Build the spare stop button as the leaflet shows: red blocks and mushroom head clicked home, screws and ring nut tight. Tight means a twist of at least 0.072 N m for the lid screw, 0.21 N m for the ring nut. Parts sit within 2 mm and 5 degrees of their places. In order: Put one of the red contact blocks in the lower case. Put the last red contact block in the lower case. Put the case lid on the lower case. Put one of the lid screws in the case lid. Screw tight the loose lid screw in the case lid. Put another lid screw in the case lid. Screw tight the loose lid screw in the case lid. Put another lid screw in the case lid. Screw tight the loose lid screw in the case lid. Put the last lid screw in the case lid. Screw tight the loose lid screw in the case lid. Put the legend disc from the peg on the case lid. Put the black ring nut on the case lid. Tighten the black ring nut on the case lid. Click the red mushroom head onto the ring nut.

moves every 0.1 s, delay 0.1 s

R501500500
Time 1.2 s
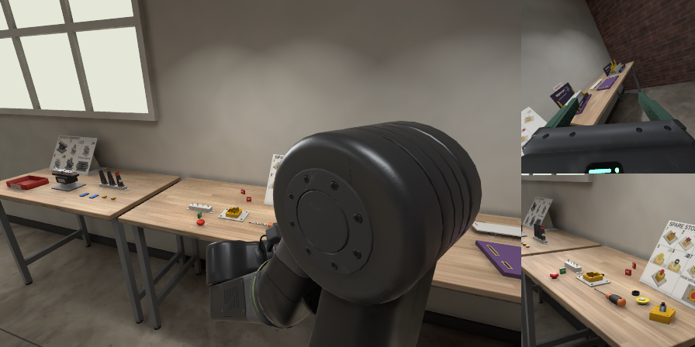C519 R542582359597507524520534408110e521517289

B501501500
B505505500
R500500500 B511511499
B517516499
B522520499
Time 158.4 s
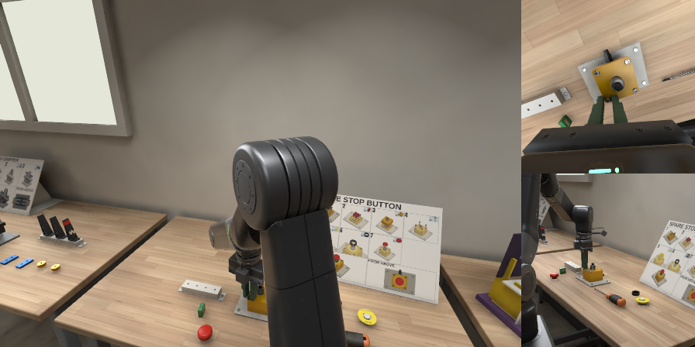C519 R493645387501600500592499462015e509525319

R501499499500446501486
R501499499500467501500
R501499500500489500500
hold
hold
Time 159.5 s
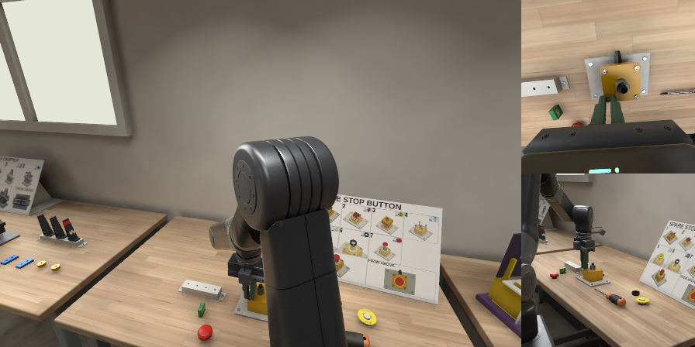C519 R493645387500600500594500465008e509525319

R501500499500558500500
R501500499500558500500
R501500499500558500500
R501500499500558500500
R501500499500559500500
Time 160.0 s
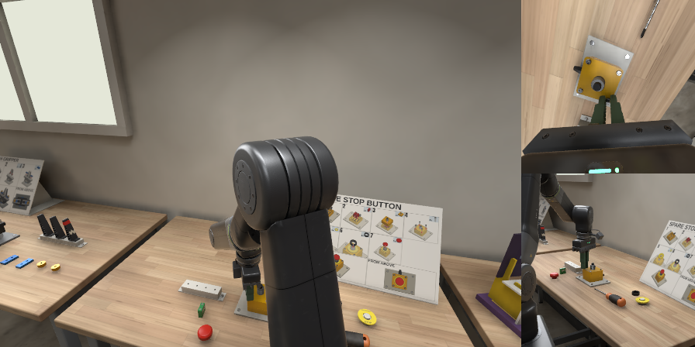C519 R493645387500600500509500400008e509525319

R501500499500559500500
R501500499500558500500
R501500499500558500500
R501500499500558500500
R501500499500558500500
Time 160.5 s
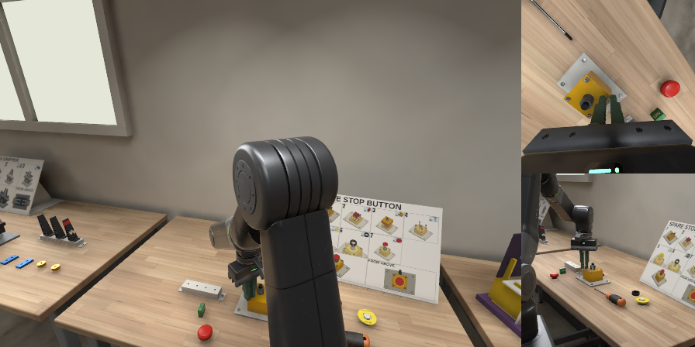C519 R493645387500600500414500449008e509525319

R501500499500558500500
R501500499500558500500
R501500499500558500500
R500500499500558500500
R500500499500558500500
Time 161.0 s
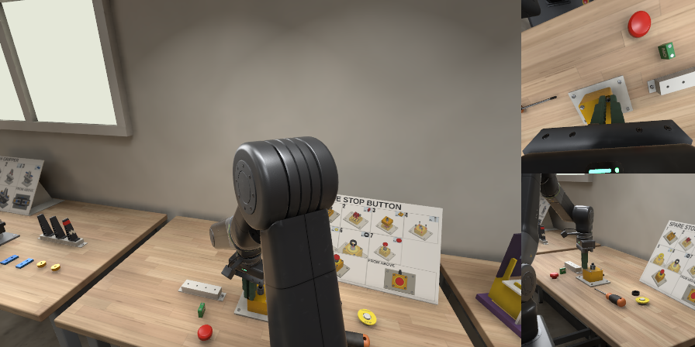C519 R493645387500600500416500555008e509525319

R500500499500559500500
R501500499500559500500
R501500499501558500500
R501500499501558500500
R500500499500558500500
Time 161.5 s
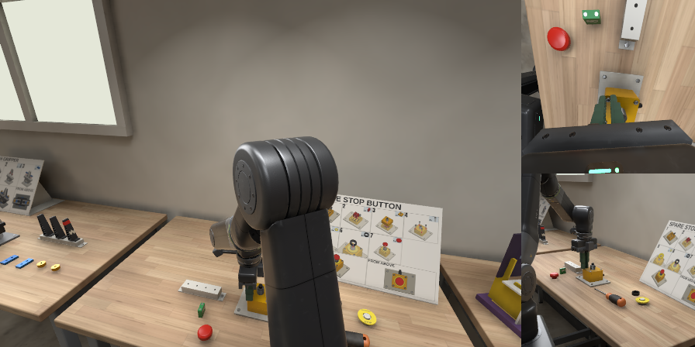C519 R493645387500600500525500597008e509525319

R500500499500554500510
R500500499500533500506
R501499499500511501500
hold
R500500499500500500500
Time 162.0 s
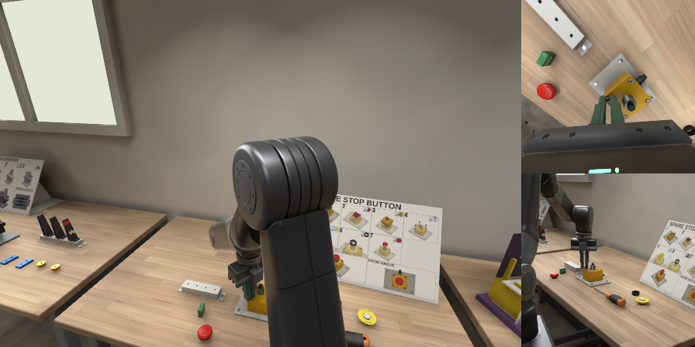C519 R493645387500600500577500563012e509525319

R500500500
hold
hold
R501499499
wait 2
R501499499500475500500
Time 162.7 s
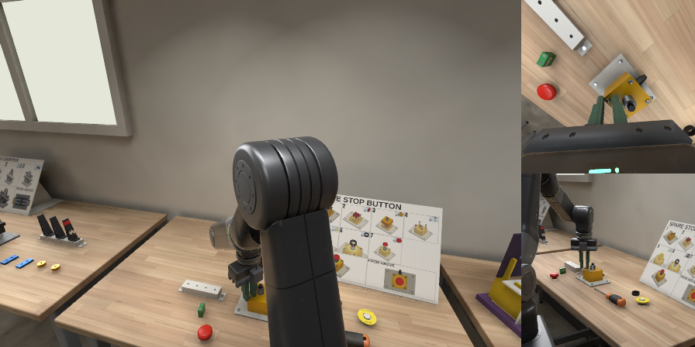C519 R493645387500600500577500563014e509525319

R501499499500450500500
R501500499500443500500
R500500499500442500500
R500499499500441501500
R501499499500442501500
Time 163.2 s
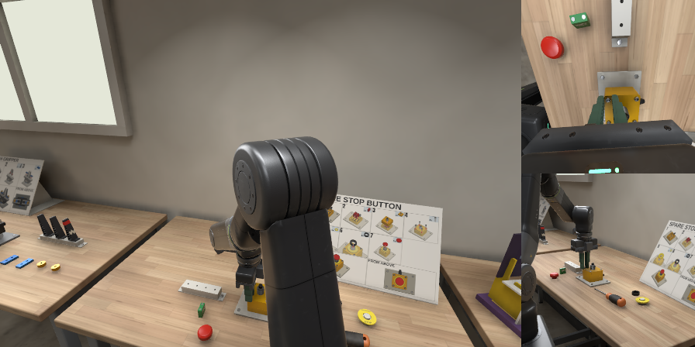C519 R493645387500600500506500600014e509525319

R501499499500442500500
R501500499500442500500
R501500499500442500500
R501499499500442500500
R500499499500442500500
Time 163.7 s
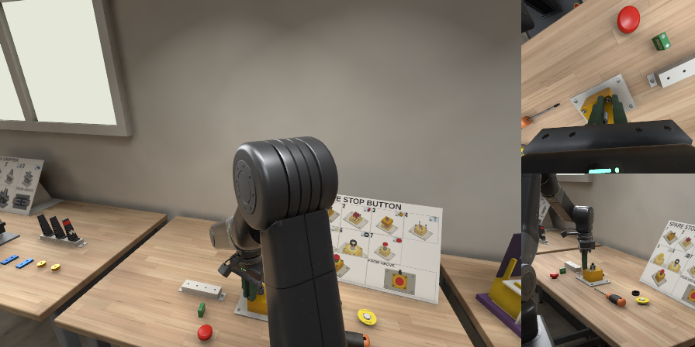C519 R493645387500600500413500549014e509525319

R500499499500442500500
R501500499500441500500
R501500500500441500500
R501499500500442500500
R501499499500442500500
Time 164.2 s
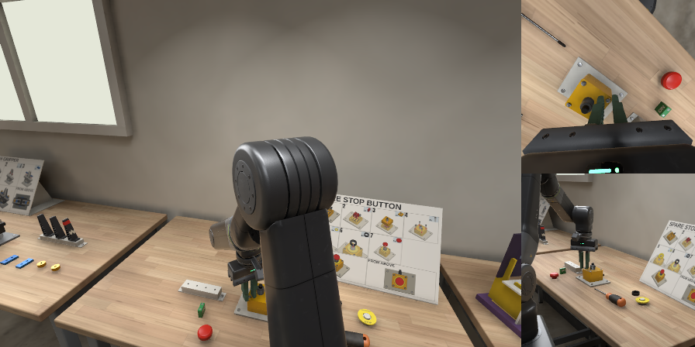C519 R493645387500600500419500442014e509526319

R501499499500442500500
R501499499500442500500
R501499499500442500500
R501500499500442500500
R500500499500442500500
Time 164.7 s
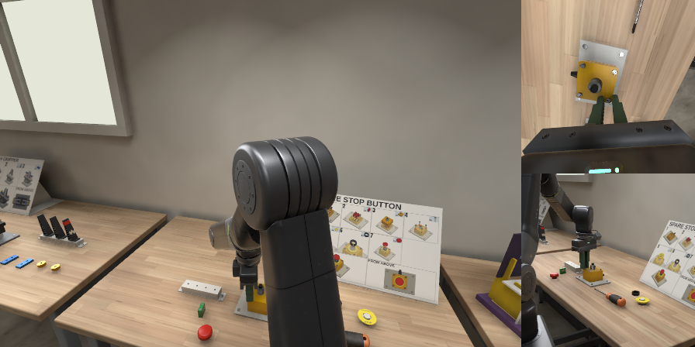C519 R493645387501600500517500401014e509525319

R500499499500442500500
R501499499500442501500
R501499499500441501500
R501500500500441500500
R501500499500446500486
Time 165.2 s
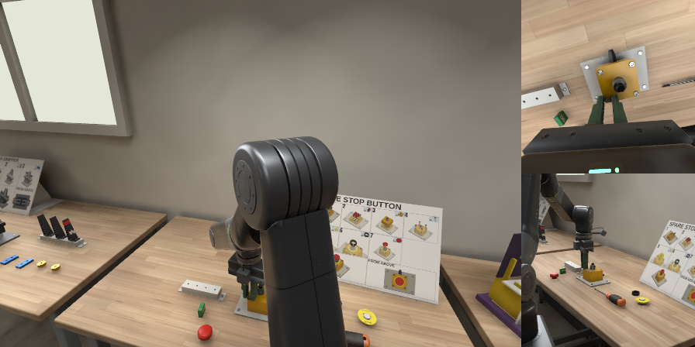C519 R493645387500600500599500484014e509525319

R501499499500467500500
hold
hold
hold
hold
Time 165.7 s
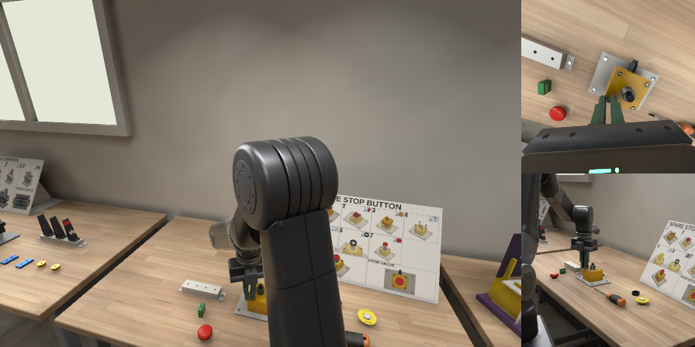C519 R493645387500600500597500524008e509525319

hold
hold
R501500499501524500500
R501500499501549500500
R501500499500558500500
R501500499500558500500
